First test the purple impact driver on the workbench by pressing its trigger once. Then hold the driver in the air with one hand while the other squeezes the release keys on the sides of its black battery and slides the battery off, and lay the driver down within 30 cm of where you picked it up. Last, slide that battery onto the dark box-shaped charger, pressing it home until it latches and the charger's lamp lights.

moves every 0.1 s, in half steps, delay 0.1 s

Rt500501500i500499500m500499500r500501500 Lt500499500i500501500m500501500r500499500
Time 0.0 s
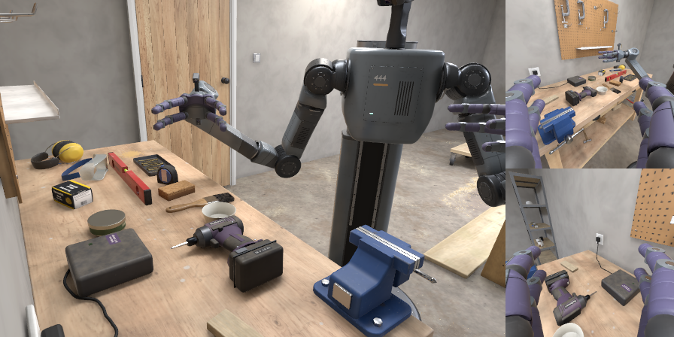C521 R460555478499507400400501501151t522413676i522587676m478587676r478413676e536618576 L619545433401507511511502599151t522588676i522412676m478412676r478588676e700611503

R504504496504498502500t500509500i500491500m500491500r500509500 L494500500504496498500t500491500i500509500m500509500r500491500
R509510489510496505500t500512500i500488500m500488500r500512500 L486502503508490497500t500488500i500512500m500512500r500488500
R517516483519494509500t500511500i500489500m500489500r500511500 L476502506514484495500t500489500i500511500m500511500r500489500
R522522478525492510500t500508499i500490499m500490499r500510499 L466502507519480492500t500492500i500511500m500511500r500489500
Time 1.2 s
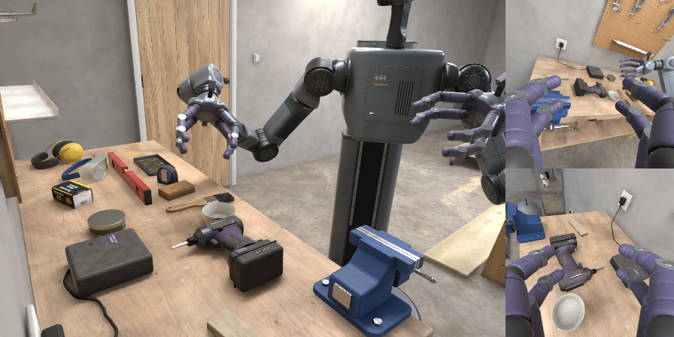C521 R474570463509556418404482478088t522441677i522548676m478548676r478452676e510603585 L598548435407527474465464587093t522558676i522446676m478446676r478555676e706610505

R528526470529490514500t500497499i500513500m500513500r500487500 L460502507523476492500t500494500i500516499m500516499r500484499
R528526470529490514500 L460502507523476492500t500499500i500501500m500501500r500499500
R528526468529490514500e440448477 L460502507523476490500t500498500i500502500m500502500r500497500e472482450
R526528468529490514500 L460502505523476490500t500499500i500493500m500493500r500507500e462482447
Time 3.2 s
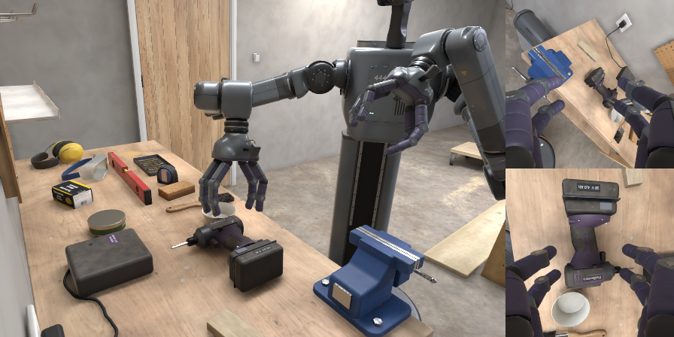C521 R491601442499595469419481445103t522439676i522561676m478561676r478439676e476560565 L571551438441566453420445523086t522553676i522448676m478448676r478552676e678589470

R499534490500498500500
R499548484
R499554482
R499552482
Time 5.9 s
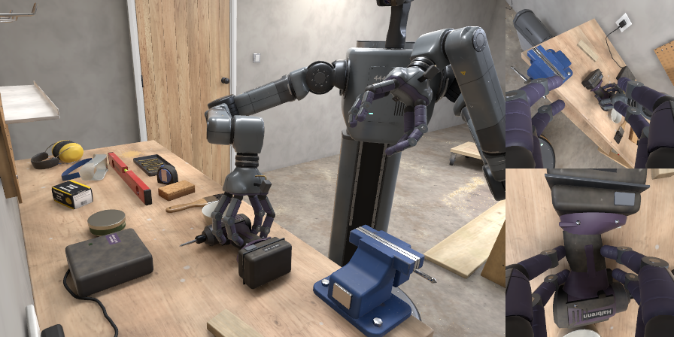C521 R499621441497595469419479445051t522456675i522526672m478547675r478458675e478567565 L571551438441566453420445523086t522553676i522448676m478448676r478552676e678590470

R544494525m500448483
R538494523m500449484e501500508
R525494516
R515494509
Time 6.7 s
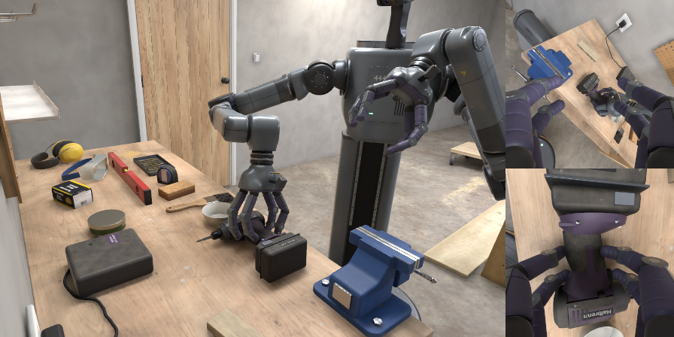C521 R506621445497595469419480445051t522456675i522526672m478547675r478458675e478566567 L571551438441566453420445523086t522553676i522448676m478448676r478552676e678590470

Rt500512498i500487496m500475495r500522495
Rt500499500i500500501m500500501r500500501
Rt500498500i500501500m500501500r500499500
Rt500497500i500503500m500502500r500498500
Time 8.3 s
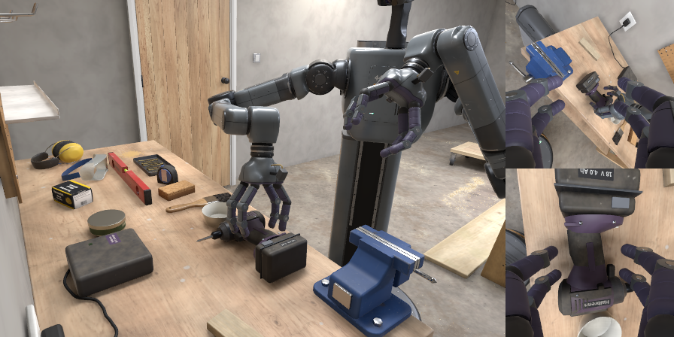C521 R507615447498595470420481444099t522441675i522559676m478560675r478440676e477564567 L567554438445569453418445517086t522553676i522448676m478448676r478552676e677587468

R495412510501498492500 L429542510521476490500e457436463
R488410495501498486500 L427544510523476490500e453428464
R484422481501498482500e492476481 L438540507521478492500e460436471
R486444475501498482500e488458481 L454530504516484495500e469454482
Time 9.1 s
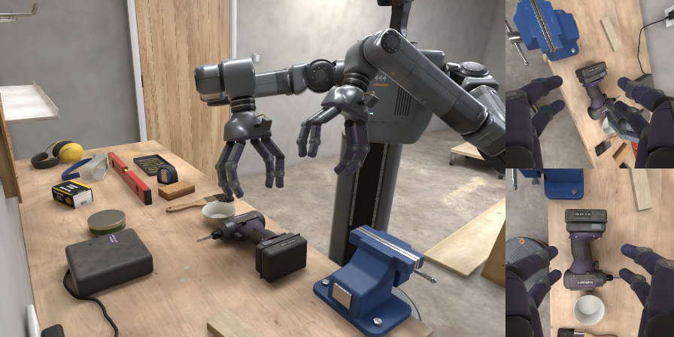C521 R502584441519593470419498441099t522441675i522559676m478560675r478440676e473549562 L543570442466586461413456478086t522553676i522448676m478448676r478552676e659562457

R483452465498496480500 L454528504514486495500e456472501
R481450463498496480500 L452530506514484495500e452472504
R479440458498496476500 L448532506516482495500e443478510
R478430454500496474500 L440536507520480494500e431480517
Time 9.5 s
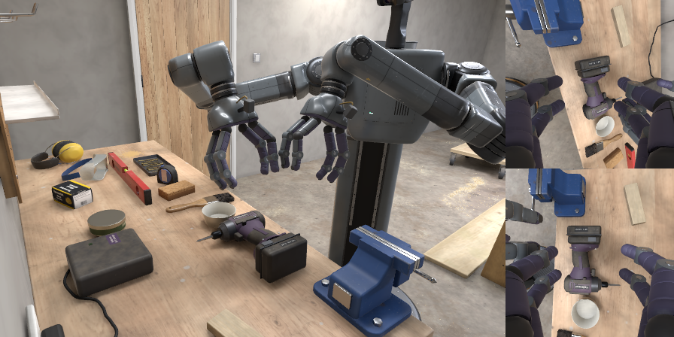C521 R499574434533589470421509439099t522441675i522559676m478560675r478440676e474556554 L534576443474590466415462464086t522553676i522448676m478448676r478552676e651557457

R476426448500496472500 L434546507521478492500e425472522
R473422442498496468500 L428552506521476492500e422472530
R473420442498496468500 L434562503520478494500e428476532
R476422446500496470500 L444570502516482495500e440486533
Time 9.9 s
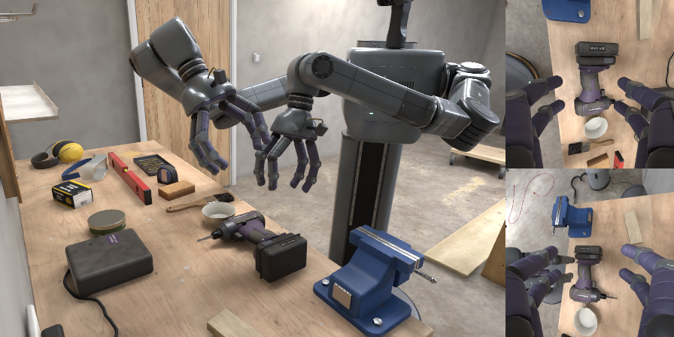C521 R493555421557577472429529436099t522441675i522559676m478560675r478440676e481558528 L518589445486597479422476443086t522553676i522448676m478448676r478552676e630550464

R480434455498496476500 L464564499510488497500e460504527
R487450467499498482500e515458455 L484552497e483518515
R492470481499500490500e505468482 L496532498502500502500
hold
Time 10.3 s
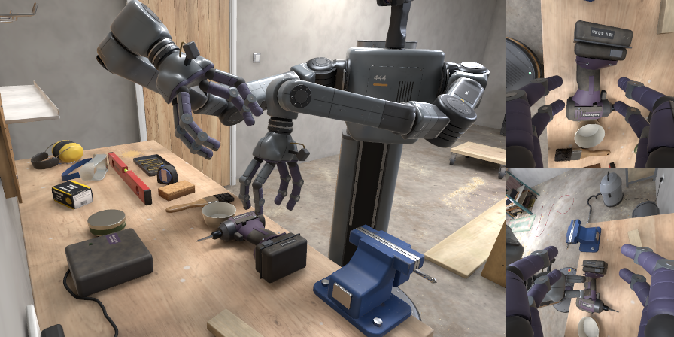C521 R490543413569567474436539434099t522441675i522559676m478560675r478440676e485549515 L513600444489598484425481437086t522553676i522448676m478448676r478552676e624551469

L500502502
hold
R500500500
L500512498
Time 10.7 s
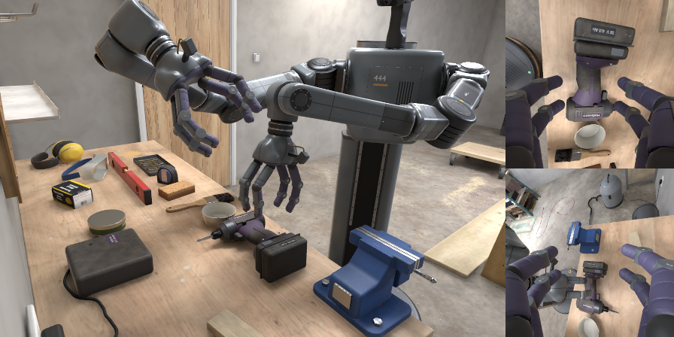C521 R490543413569567473436539434099t522441675i522559676m478560675r478440676e485549516 L513601445489598484424481437086t522553676i522448676m478448676r478552676e624552469

L500530494
L497546492
L495554490
L495554490
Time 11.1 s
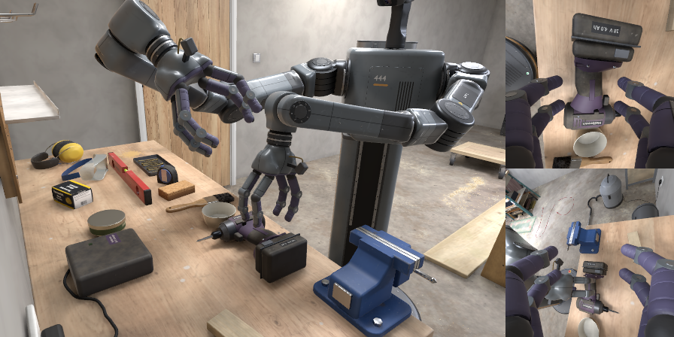C521 R490543413569567473436539434099t522441675i522559676m478560675r478440676e485549516 L512608443489598484424481437086t522553676i522448676m478448676r478552676e624554469

L495550490
L495544492
L498538494
L498522496
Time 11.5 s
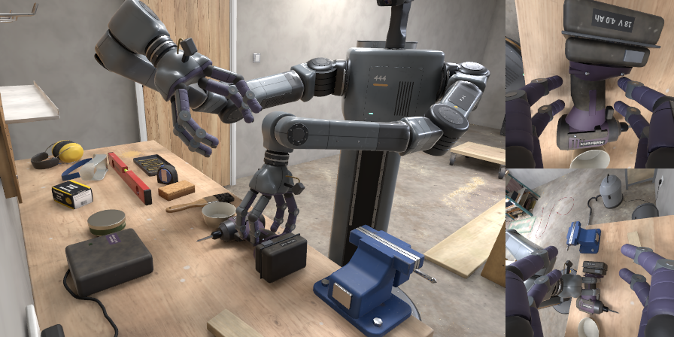C521 R490543413569567473436539434099t522441675i522559676m478560675r478440676e485549516 L511619441489598484424481437086t522553676i522448676m478448676r478552676e623557471

hold
L500500500
hold
Lt500499500i500502500m500502500r500498500
Lt500495500i500505500m500505500r500495500
L500498500
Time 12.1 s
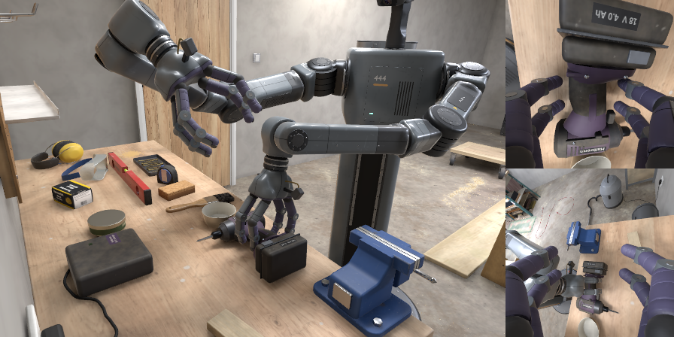C521 R490543413569567473436539434099t522441675i522559676m478560675r478440676e485549516 L511621441489598484424481437085t522553676i522448676m478448676r478552676e622558472

Lt500495500i500505500m500505500r500495500
Lt500495500i500505500m500505500r500495500
L502500500t500495500i500505500m500505500r500495500
Lt500495500i500505500m500505500r500495500
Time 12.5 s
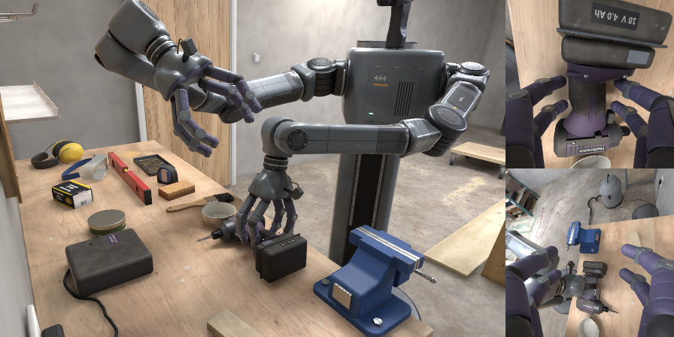C521 R490543413569567473436539434099t522441675i522559676m478560675r478440676e485549516 L510621441488598484424481438072t522546676i522455676m478455676r478545676e622558472

Lt500495500i500505500m500505500r500495500
Lt500495500i500505500m500505500r500495500
Lt500494499i500505500m500505500r500495500
Lt500494499i500500501m500505500r500495500
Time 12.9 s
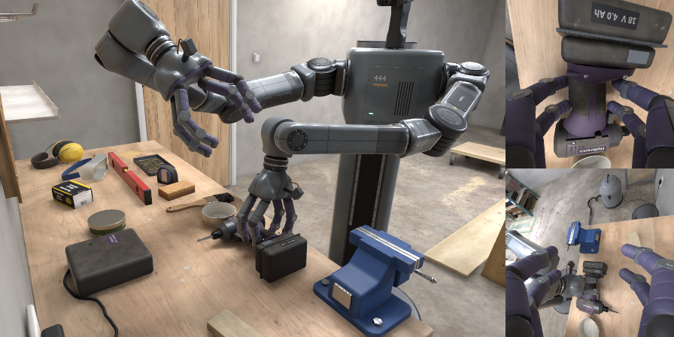C521 R490543413569567473436539434099t522441675i522559676m478560675r478440676e485549516 L510621441488598484424481438064t522542676i522459676m478461676r478539676e622558472

L502500500t500494499i500499500m500505500r500495500
Lm500501500r500499500
Lt500495500
Lt500495500
Lt501495500
L502500500t501494500
hold
Lt500494500
Lt500493499
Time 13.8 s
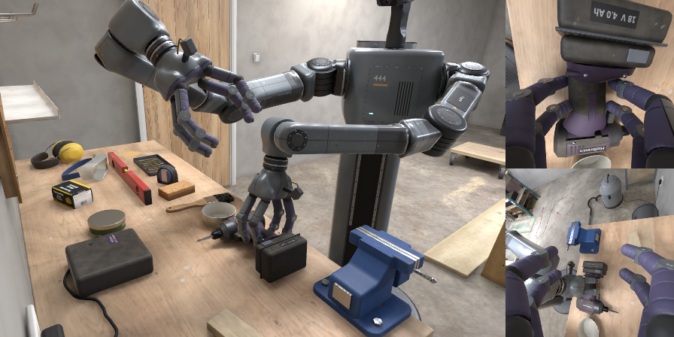C521 R490543413569567473436539434099t522441675i522559676m478560675r478440676e485549516 L510621441488598484424481438058t521535677i522458676m478462676r478538676e622558472

Lt500493499
Lt501492499
hold
Lt501493499
Lt500492499
hold
Lt500496499i500502500m500502500r500497500
Lt501484495i500522496m500522495r500478495
Lt501471488i500540487m500540486r500460485
Lt501462483i500551479m500551477r500450477
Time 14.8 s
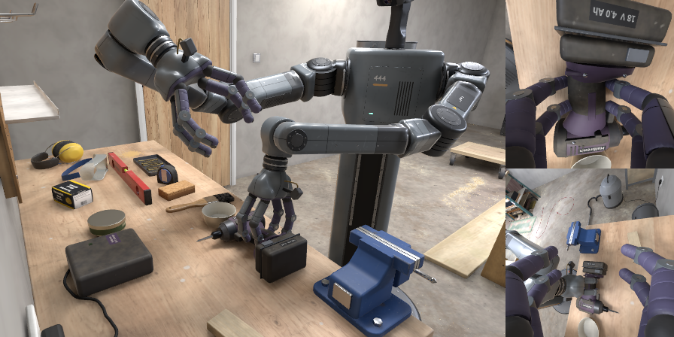C521 R490543413569567473436539434099t522441675i522559676m478560675r478440676e485549516 L510621441488598484424481438052t522531676i522460676m478464676r478535676e622558472

hold
hold
R504498500 L504472500
R506498500e496494502 L504446500
R508496499e496494506 L502414500498502502500
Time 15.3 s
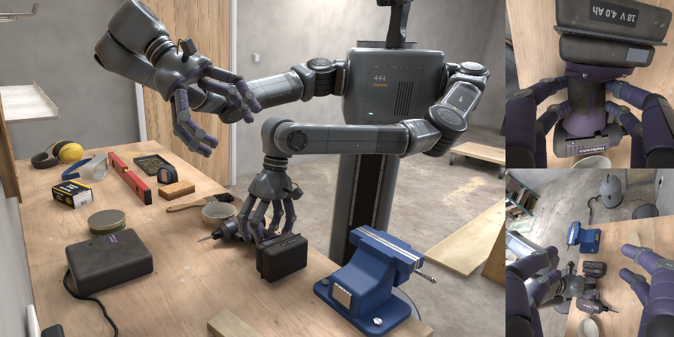C521 R490543413569567473436539434099t522441675i522559676m478560675r478440676e484549516 L511620440489598484424481437051t522530676i522460676m478464676r478534676e623557471

R510492501500500498500e496492506 L504386502494506500500
R512492503e498496504 L510384497488512499500
R510492501e502500500 L513400489484520499500
R510496499 L519430481482524497500
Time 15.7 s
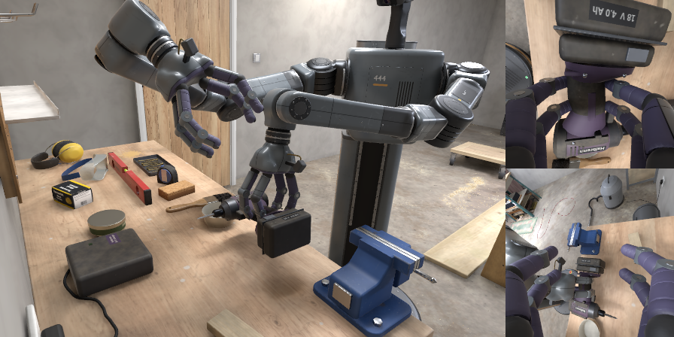C521 R492543413569567473436540434099t522441675i522559676m478560675r478440676e484548516 L512599439488597480420479444051t522530676i522460676m478464676r478534676e625548468

R512496497500500498500 L520450474480526496500
R512496497 L522464474478528496500
R510494499 L522468476476530496500
R512492499 L522468478476530498500
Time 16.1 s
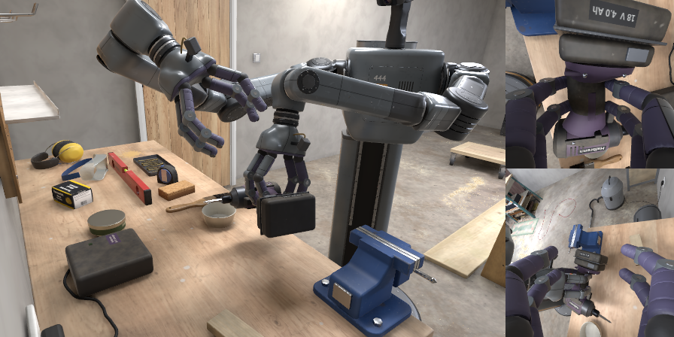C521 R493542411570566473437540434099t522441675i522559676m478560675r478440676e484548516 L515591433486594468410475466051t522530676i522460676m478464676r478534676e631544463

R514492499498500498500 L523468480478528498500e540496479
R514492499 L524470478478528498500
R514494497500500498500 L522470476476528496500
R514492497 L522470476476528496500
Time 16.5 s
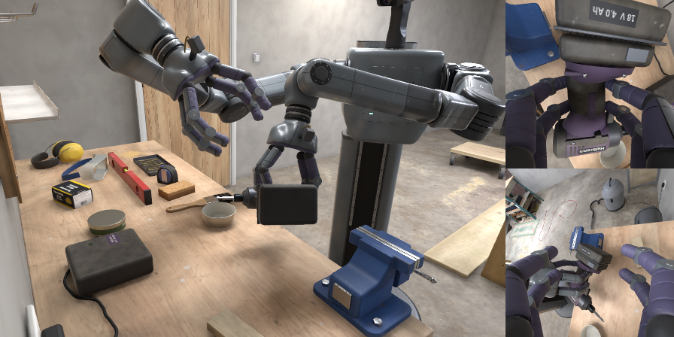C521 R495541410571565473437541434099t522441675i522559676m478560675r478440676e485548515 L520587426480588456404474491051t522530676i522460676m478464676r478534676e639543459

R514492499500500498500 L522470478478528498500
R514492499 L524470476478528498500
R516492497500498498500 L524470476478530498500
R516492497 L522470478478530498500
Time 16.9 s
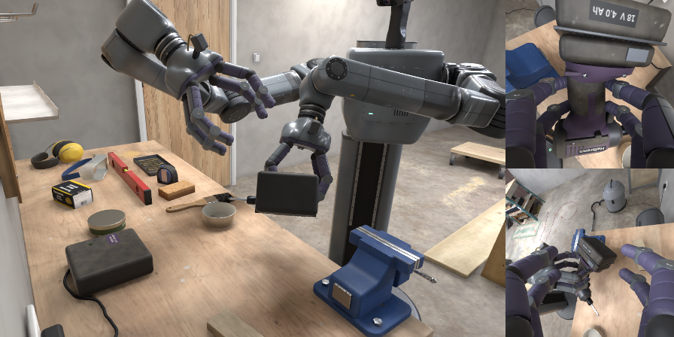C521 R497540409572564473438541434099t522441675i522559676m478560675r478440676e485548514 L523583421473581448404477514051t522530676i522460676m478464676r478534676e647541456

R514494499500500498500 L524472476478528498500
R512494499 L524472476478528498500
R512492499 L524470476478528496500
R512492499500500498500 L522468478478528498500
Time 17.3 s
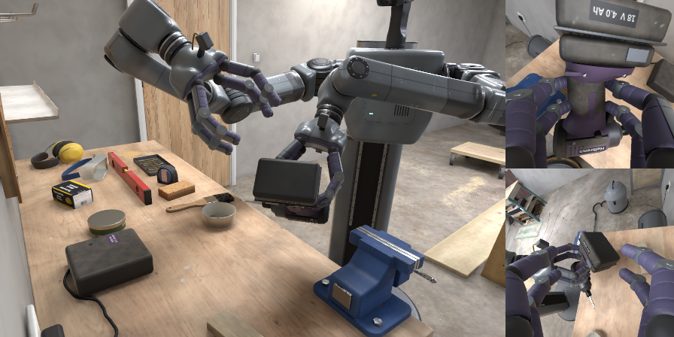C521 R500539408573563473439543433099t522441675i522559676m478560675r478440676e486548513 L527579414463573442409485539050t522530676i522460676m478464676r478534676e658539453

R512494499 L524470478480528498500
R510494499 L524474476480528498500
R510494499 L524472476478528498500
R510494501498500498500 L524472476478530498500
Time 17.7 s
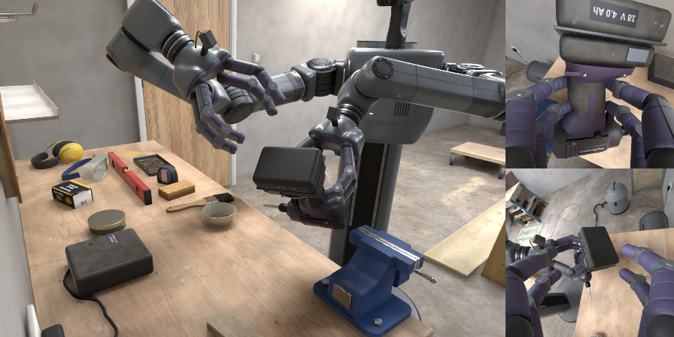C521 R502538407573563473439543433099t522441675i522559676m478560675r478440676e487548512 L531574408453565440420496559050t522530676i522460676m478464675r478534675e669538451

R510494501 L522470476478530498500
R508494501 L524470474478528498500
R508494501 L524470476480528498500
R506496502 L524472476480528498500
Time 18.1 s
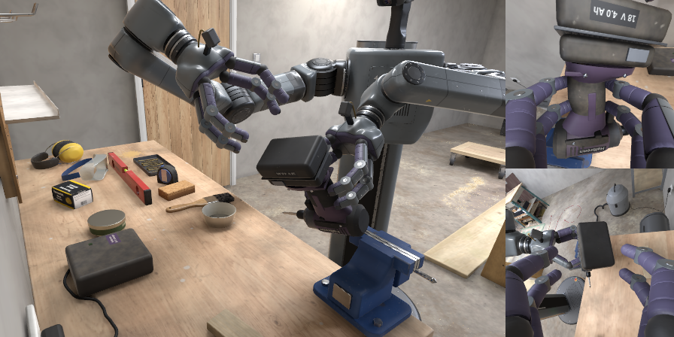C521 R503538406574562473440543433099t522441675i522559676m478560675r478440676e487549511 L535569402441556442435510576050t522530676i522461675m478464675r478534676e680537451

R506496502 L520474478480526500500
R506494502500500498500 L517476483484520499500
R506494502 L513480489490516499500
L508484495
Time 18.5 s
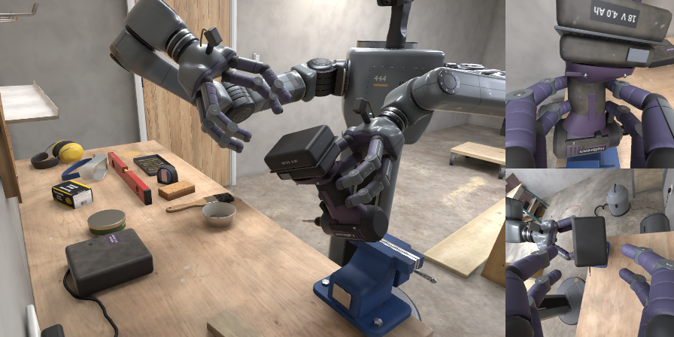C521 R505537406574561473440544433099t522441675i522559676m478560675r478440676e488549511 L539565396432550447453525585050t522530676i522461675m478464675r478534675e689537452

hold
L502488506500500504500
L502488506
hold
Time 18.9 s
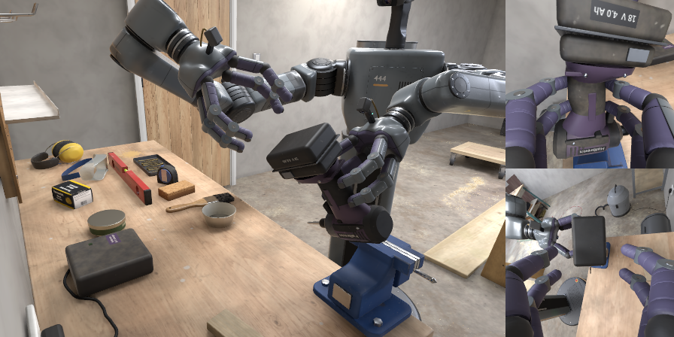C521 R505537406575561473440544433099t522441675i522559676m478560675r478440676e488549511 L540565395430550448455525585050t522530676i522461675m478464675r478534675e690537452

hold
hold
R502496506 L502490506
R505494508 L505488508
L505486508
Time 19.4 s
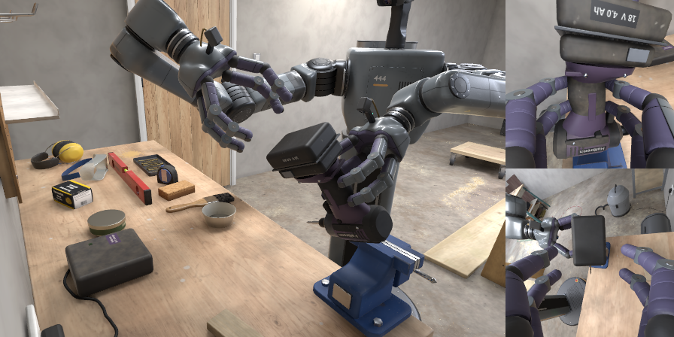C521 R505537406575561473440544433099t522441675i522559676m478560675r478440676e487549511 L540565396430549448454525585050t522530676i522461675m478464675r478534676e690537452

hold
hold
hold
R516510499498496500500
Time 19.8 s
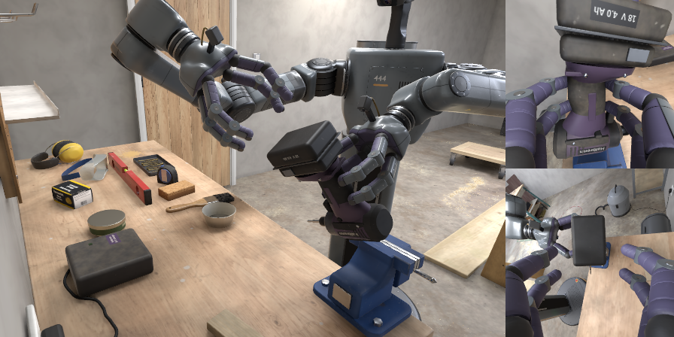C521 R505537406574561473440544433099t522441675i522559676m478560675r478440676e487549511 L540564396430549448454525585050t522530676i522461675m478464675r478534675e690537452

R534522493496494500500
R545530488496496500500 L504490506
R549530486498496500500
R549532488
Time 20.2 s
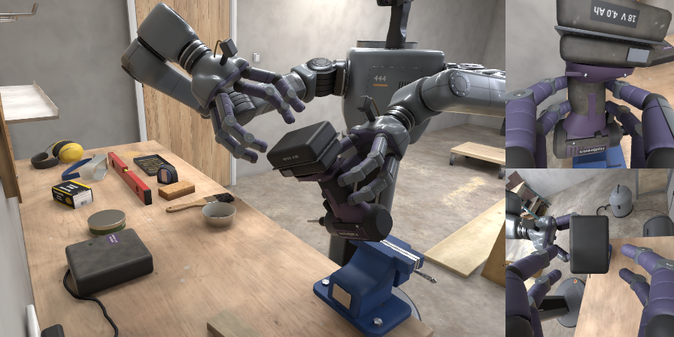C521 R512542404575561474442542431099t522441675i522559676m478560675r478440676e488552511 L540564396430549448454525585050t522530676i522461675m478464675r478534675e690537452

R545530490
R538526493
R530520494
R520510498
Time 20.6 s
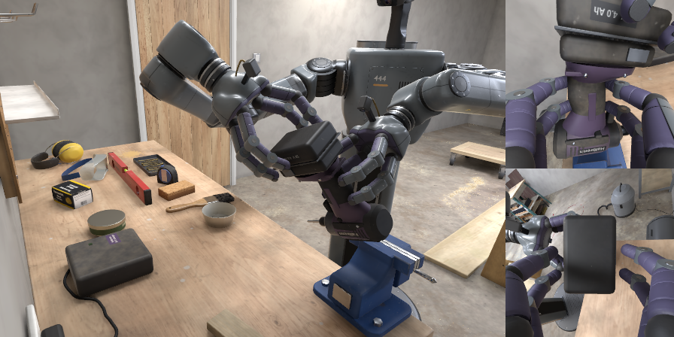C521 R521550400575561475443542430099t522441675i522559676m478560675r478440676e490558510 L540564396430549448454525585050t522530676i522461675m478464675r478534675e690537452

R508502501
hold
hold
Rt500503500i500495500m500495500r500505500
R504494504t500504500m500494500r500506500
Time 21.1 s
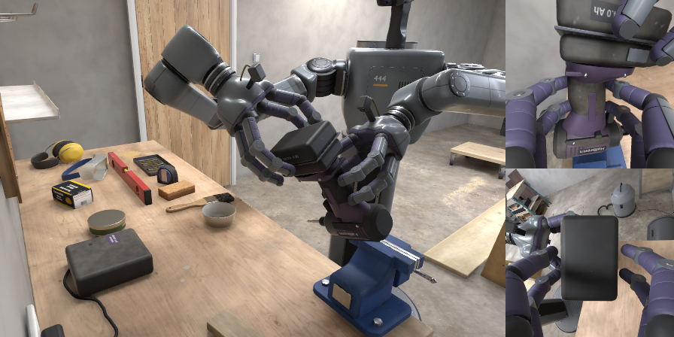C521 R522550400576561475443542430098t522441675i522558676m478559675r478441676e490558510 L540564396430549448454525585050t522530676i522461675m478464675r478534675e690537452

Ri500495500m500494500r500506500
Rt500503500i500495500m500494500r500506500
Ri500495500m500494500r500506500
Rt500502500i500495500m500494500r500505500
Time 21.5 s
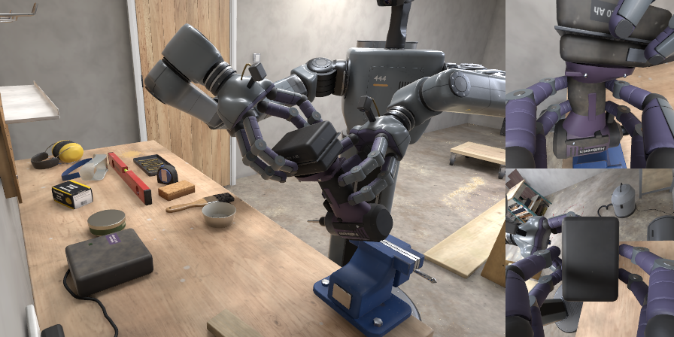C521 R522550400576561475443542430087t522446675i522552676m478552675r478449676e490558510 L540564396430549448454525585050t522530676i522461675m478464675r478534675e690537452

Rt500505500i500495500m500495500r500505500
Rt500505500i500495500m500495500r500505500
Rt500505500i500495500m500495500r500505500
Rt500505500i500501500m500495500r500505500
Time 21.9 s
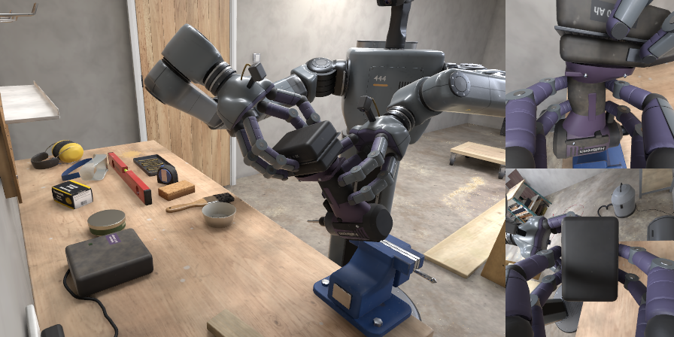C521 R522550400576561475443542430079t522450675i522548676m478547675r478454676e490558510 L540564396430549448454525585050t522530676i522461675m478464675r478534676e690537452

Rt500505500i500501500m500500501r500500501
Rt500505500
Rt500506500i500489499m500490499r500510499
Rt500519497i500468494m500468493r500531493
Rt500532492i500450485m500450483r500547484
Rt500537489i500446481m500450481r500549481
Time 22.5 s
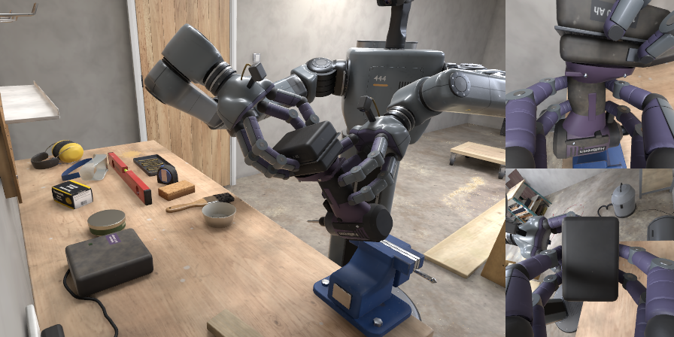C521 R522550400576561475443542430073t522455676i522547676m478542676r478458676e490558510 L540564396430549448454525585050t522530676i522461675m478464675r478534676e690537452

Rm500452481
Ri500448482m500453482
R500498506 Li499549480m499549478r499451477
R497500510r500547482
R491504517
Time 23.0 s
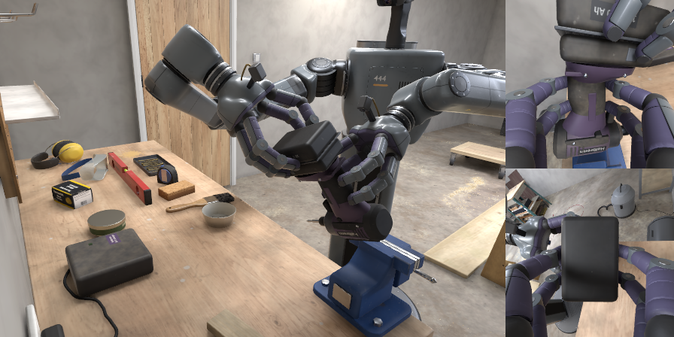C521 R522550400576560474443542430071t522456675i522546676m478541675r478459675e490558510 L540564396430549448454525585050t522530676i522461675m478464675r478534676e690537452

R488506523
R484508525
R482510525 L510486495500498502500
R482512525
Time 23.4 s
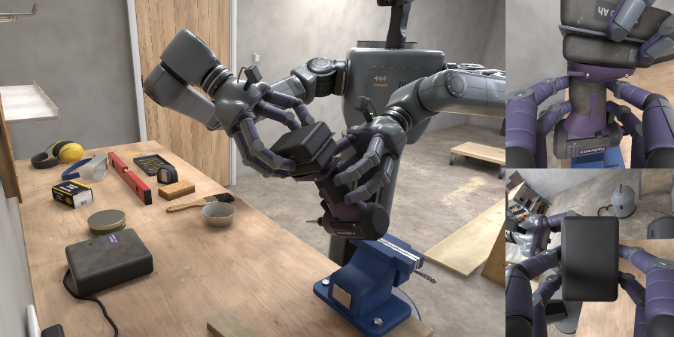C521 R520552403576559473443542430071t522456675i522546675m478541675r478459675e488560514 L538565398430550449456526586050t521533676i522464675m478466675r478536676e689537452

R482512525i500448482m500452481r500548481
R490502521
R497500514
hold
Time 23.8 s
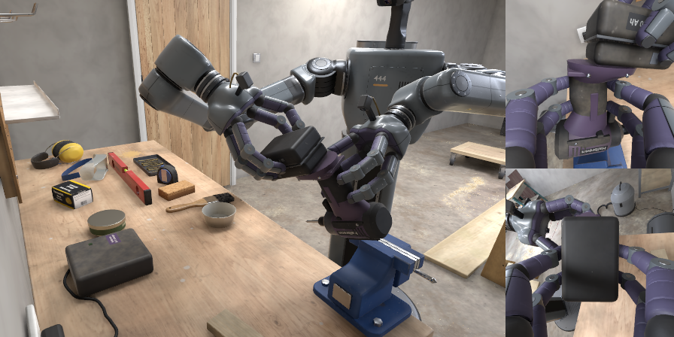C521 R517555407576560474442542430071t522456675i522546676m478541675r478460675e487561518 L540564396430549448455525586050t521533676i522464675m478467675r478537676e690537452

hold
hold
R487490513500500500500 L518512503502498500500
R468486525500502500500 L530528502506494502500
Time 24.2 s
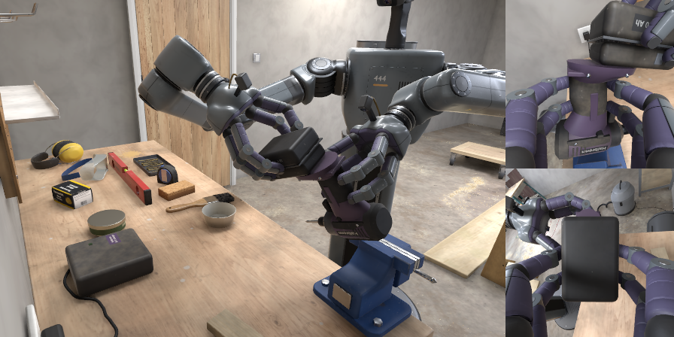C521 R517555407575561474442542430071t522456675i522546676m478541675r478460675e486561518 L540564396430549448454525585050t522533676i522464675m478467675r478537676e690537452

R452490532502512504500 L523532510512484501500
R446500530506520506500 L500520526518476503500
R448508526508524505500 L483512535522472504500
R455514520509526507500 L477510536522470502500
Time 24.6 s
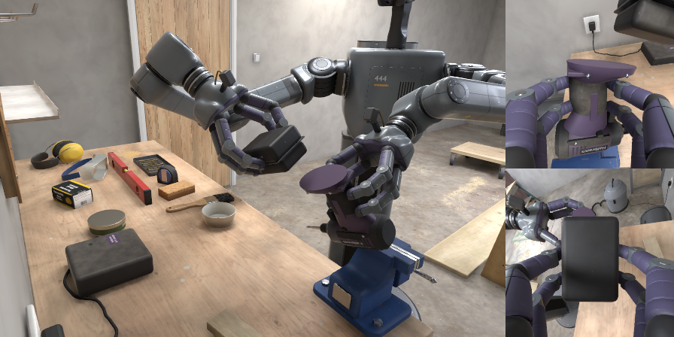C521 R508555412572563470436543436071t522456675i522546676m478541675r478460675e482560525 L543571397434552445445516582050t522533676i522463675m478467675r478537676e691540453

R461518515509528509500 L477510534522470502500
R465516513509530509500 L481510534524470502500
R465514515509528507500 L483510533524470502500
R463514515509528507500 L481508536522472504500
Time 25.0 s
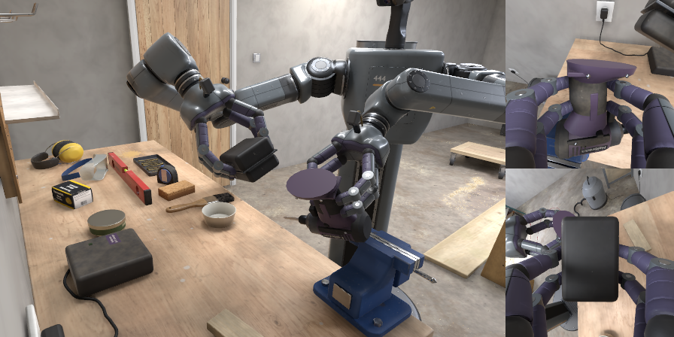C521 R496560415558571460420542458071t522456675i522546676m478541675r478460675e477557538 L538576404447562441425499566050t522532676i522463675m478466675r478536676e677540451

R461516515509528507500 L479510536522472504500
R463516515509528509500 L479510536524470504500
R465516515509528509500 L477516542526470504500
R463516515509528507500 L477512540525470506500
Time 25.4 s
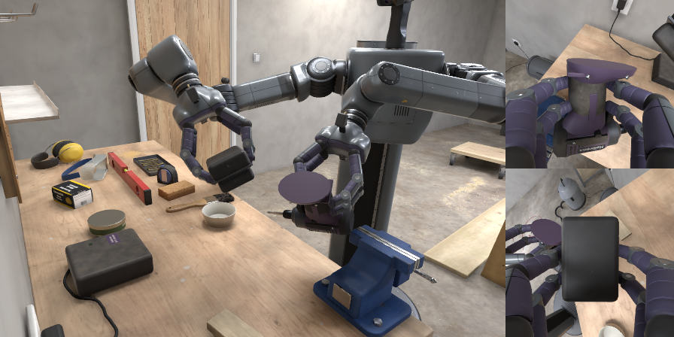C521 R489565417546576455411540477071t522456675i522546676m478541675r478460675e475555544 L534578409457569441414489550049t522531676i522463675m478465675r478535676e669541451

R461516515509528507500 L481506534525470506500
R465516513509528509500 L480508532524470504500i500548479m500549477r500451477
R465514513509530509500 L480510532524470504500
R465516513509530509500 L480508532524472504500
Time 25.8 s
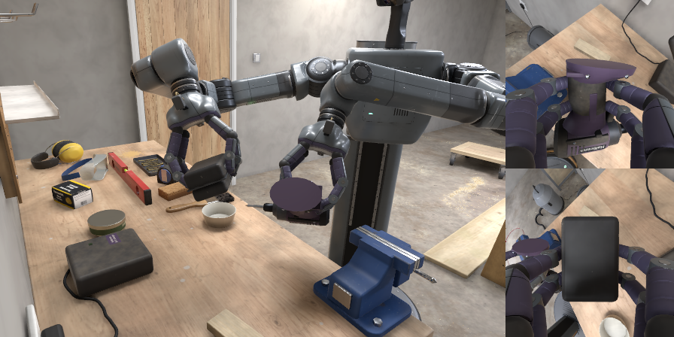C521 R478571419529583452406534503071t522456675i522546676m478541675r478460675e473550551 L528583418469578446405478523049t522531676i522463675m478465675r478535676e653543454

R465516513511528509500 L480508532524472504500
R465516513511528509500 L481508534525472506500
R465514511509528509500 L480510532523472506500
R465516511509528509500 L482508531523470506500
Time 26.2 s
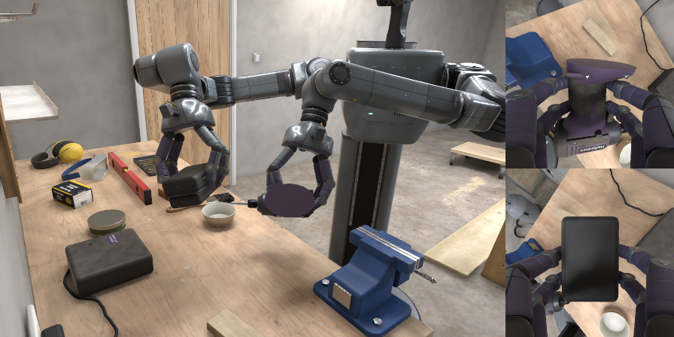C521 R469577421513588454407527526071t522456675i522546676m478541675r478460675e473548553 L523587424477586455404473498049t522531676i522463675m478465675r478535676e643544457

R465514513509528509500 L480506532525472506500
R465514513509528509500 L480508532525472506500
R465514513509528509500 L482510531524472504500
R465518511509528509500 L482508531525472506500
